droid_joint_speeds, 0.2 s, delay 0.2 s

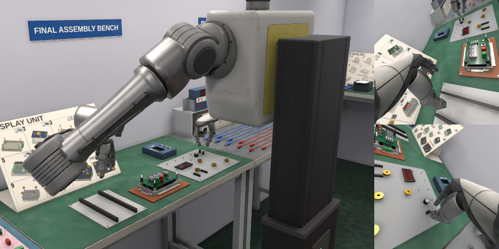R joints 30 77 -74 112 43 -15 20, 511 -349 860, 4 4 -100, 71 70 5, 8, tips 16 34 134, 17 68 136, 7 47 80, -11 44 71. L joints 20 52 -47 125 41 -57 13, 506 178 909, 0 0 -100, -64 77 0, 84, tips 11 -1 133, 26 -101 135, 7 -101 135, -11 -43 71. Torso joints 845. Base. Camera -497 898 1418, 64 -72 -28, -75 -66 0

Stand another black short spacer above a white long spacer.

[-0.02, -0.04, 0.00, -0.05, -0.01, 0.02, -0.01, 0.92, 0.000, 0.000, 0.000, 0.000, 0.000, 0.000, 0.000, 0.000, 0.000, 0.000, 0.000, 0.000, 0.00, 0.00, 0.00, 0.00, 0.00, 0.00, 0.00, 0.19, 0.000, 0.000, 0.000, 0.000, 0.000, 0.000, 0.000, 0.000, 0.000, 0.000, 0.000, 0.000, 0.000, 0.000, 0.000, 0.00]
